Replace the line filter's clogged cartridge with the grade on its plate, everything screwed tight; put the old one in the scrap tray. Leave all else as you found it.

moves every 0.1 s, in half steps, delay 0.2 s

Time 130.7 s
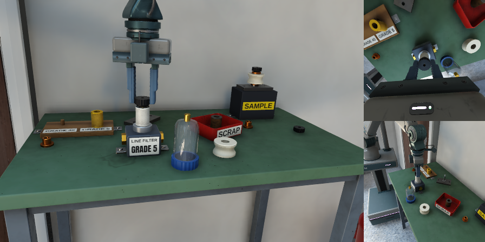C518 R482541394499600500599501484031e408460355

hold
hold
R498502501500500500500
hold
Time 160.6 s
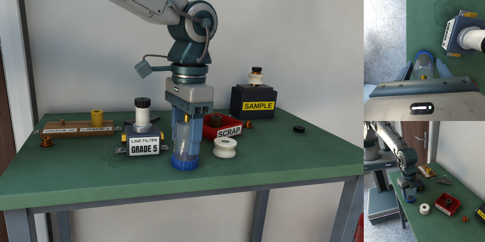C518 R506559379499600500456500590062e432475340

R500500500500500500460
R500500500500500500460
R500500500500500500490
R500500500500500500490
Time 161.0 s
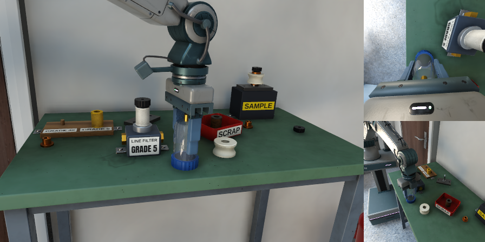C518 R506560379499600500456500590048e432475340

R499500498500500500490
hold
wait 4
R500470500500468500500
R501440502500434500500
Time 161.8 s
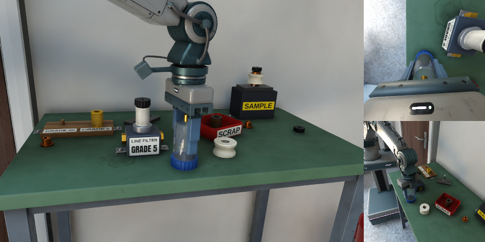C518 R506560379499600500456500590048e432475340

R500416500500412500500
R500412500500402500500
R498410501501396502500
R493416504501396502500
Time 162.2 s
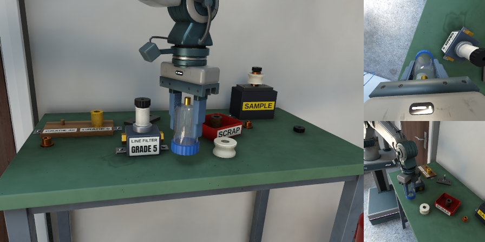C518 R506549379499600500424500565048e431473338

R485428511500396500500
R471442519500396500500
R455460530500396500500
R441478538500396500500
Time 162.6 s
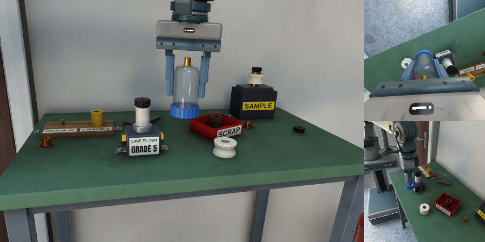C518 R504531380499600500400499495048e430469334

R431490544500396500500
R426498544501398502500
R438510537501408502500
R457524526500418500500
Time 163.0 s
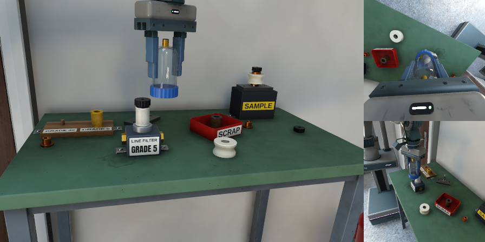C518 R492526388500600499432499427048e425463333

R480548514500418500500
R493568504501416502500
R500568500501438502500
R500554500500466500500
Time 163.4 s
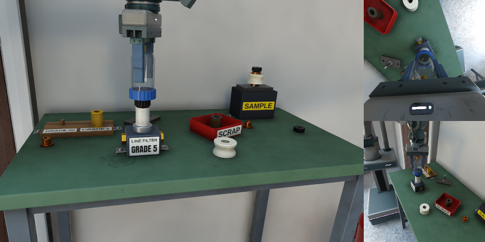C518 R483531394500600499490499400048e423461331

R498536501500486500500
R499526498
R501516497
R500512500
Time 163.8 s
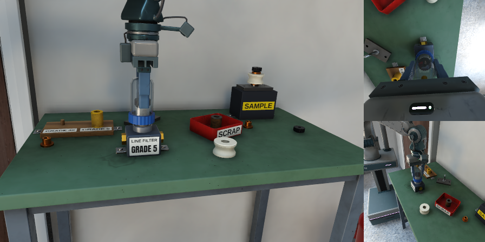C518 R483543394499600499522500402048e427465330

hold
hold
R497502499500548500500
R499502498500594500500
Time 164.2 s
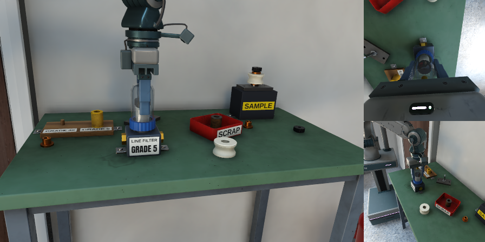C518 R483546394500600500522500402048e428465330

R499502498500614500500
R497502499500616500500
R497502499500616500500
R497502499500614500500
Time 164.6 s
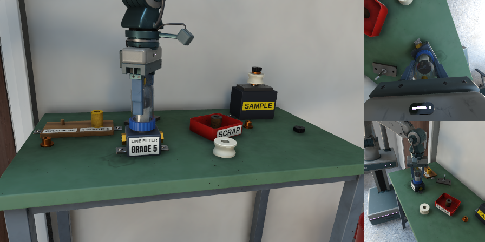C518 R483546394500600500468500405048e425464332

R497502499500614500500
R498502501500616500500
R498502501500616500500
R498502501500616500500
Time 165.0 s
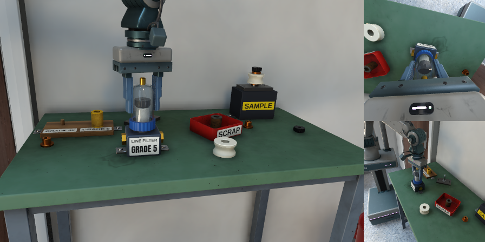C518 R483546394499600500408499461048e421461337

R498502501500616500500
R498502501500614500500
R498502501498614501500
R498502501498614501500
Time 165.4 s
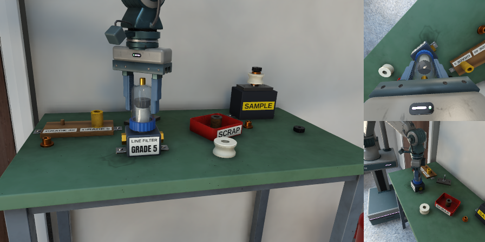C518 R483546394499600500410499544048e418460342

R498502501500616500500
R498502501498616501500
R498502501498614501500
R498502501498614501500
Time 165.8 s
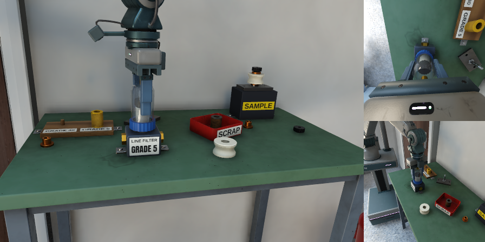C518 R482546394499600500473500596048e414460346

R500502500498614501500
R500502500498614501500
R500502500498616501500
R500502500498616501500
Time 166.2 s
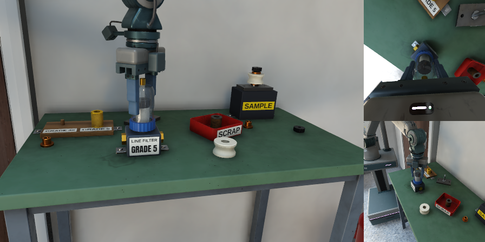C518 R482546394499600500554500584048e411460351

R500502500498614501500
R500502500498614501500
R500502500497616499500
R499502498497608499500
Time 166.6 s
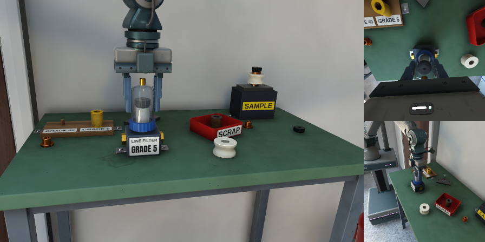C518 R482546395499600500599501516048e408461356

R499502498498568501500
hold
R499502498498504501500
hold
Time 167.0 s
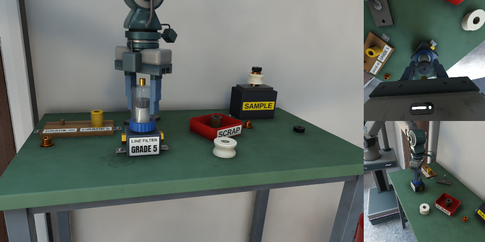C518 R483546395499600500585501447048e405463361

hold
R499502498498498501510
hold
hold
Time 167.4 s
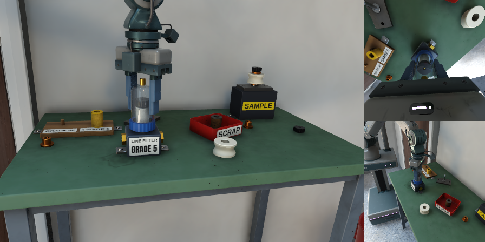C518 R483546395499600500584501446048e405463361

R500498500
R500498500500492500500
R499500498500454500500
R499500498500414500500
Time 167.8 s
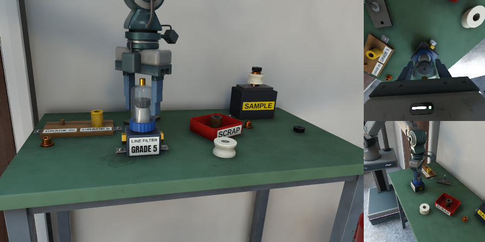C518 R482546395499600500584501446058e405463361

R499498498500392500500
R500498500500388500500
R500500500501388502500
R500500500501388502500
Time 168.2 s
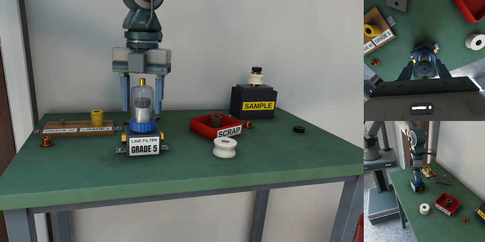C518 R482546394499600499600501496058e407462358

R500498500501388502500
R500498500500388500500
R502500499500388500500
R499502498500388500500
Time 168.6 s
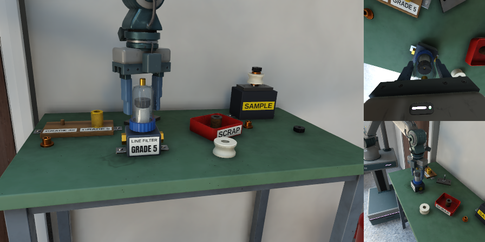C518 R482546394499600500570501571058e410461353

R500500500501388502500
R500500500501388502500
R500500500500388500500
R500500500500388500500
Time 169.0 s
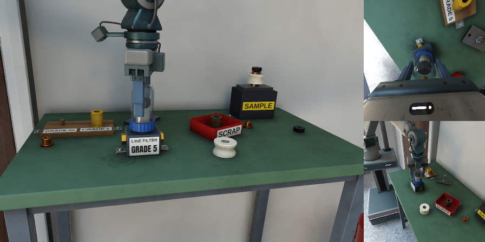C518 R482546394499600500495500600058e413460347

R500500500500390500500
R502500499500390500500
R500500500500388500500
R500500500500388500500
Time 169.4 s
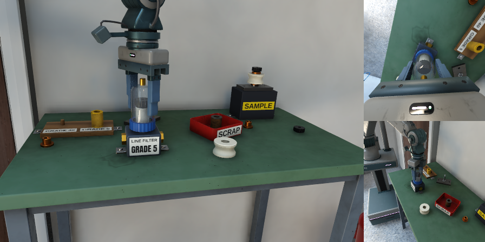C518 R483546394499600500424500565058e417460343

R499500498500388500500
R499500498500388500500
R500500500500388500500
R500500500500388500500
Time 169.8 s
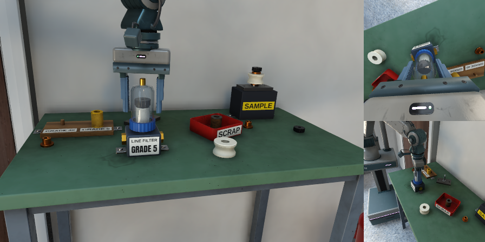C518 R483546394500600500401500488058e421461338

R500500500500388500500
R500500500500388500500
R500500500501388502500
R500500500501394502500
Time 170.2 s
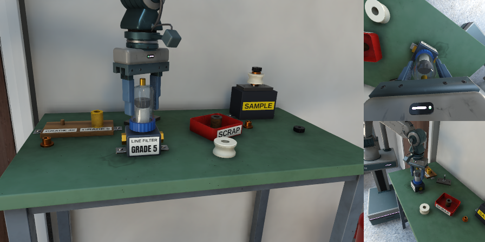C518 R483546394500600500442500419058e424463333

R500500500500420500500
R500498500500450500460
R498500501500476500460
R499500498500494500460
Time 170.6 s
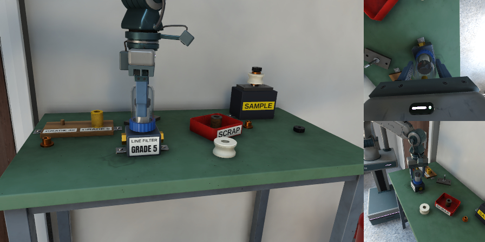C518 R483546394499600500511500401058e428465330

R498500501500500500490
R500500500500500500490
R500500500500500500490
hold
hold
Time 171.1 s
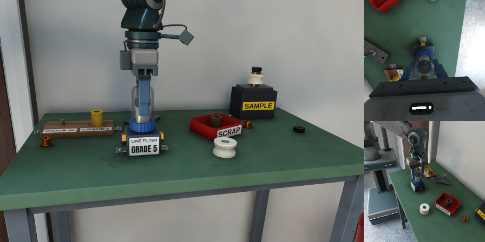C518 R483546394499600499522500402048e428466329

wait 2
R498502501500548500500
R498502501500594500500
R498502501500614500500
R500502500500616500500
R500502500499614498500
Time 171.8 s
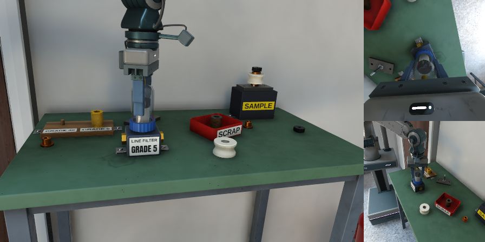C518 R483546394499600500478500402048e427465331

R500502500499614498500
R500502500499616498500
R500502500497616499500
R500502500497614499500
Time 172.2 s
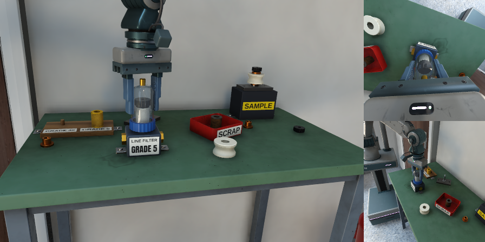C518 R483546394499600500413499452048e423462335

R500502500497614499500
R499502498497614499500
R497502499497614499500
R497502499498616501500
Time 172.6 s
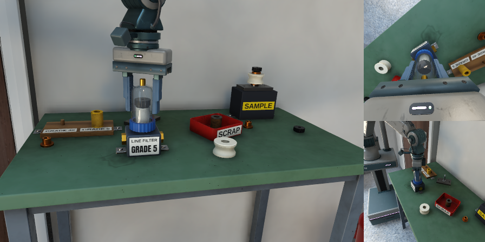C518 R483546394499600500406499533048e419461340

R497502499498616501500
R497502499498614501500
R497502499498614501500
R497502499498614501500
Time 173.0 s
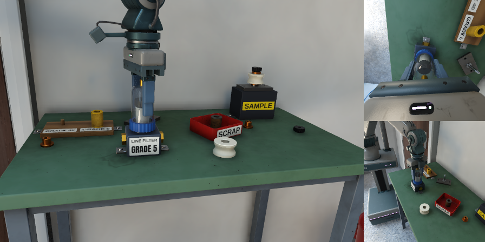C518 R483546394500600500463499593048e415460345

R497502499498614501500
R497502499498616501500
R497502499498616501500
R498500501498614501500
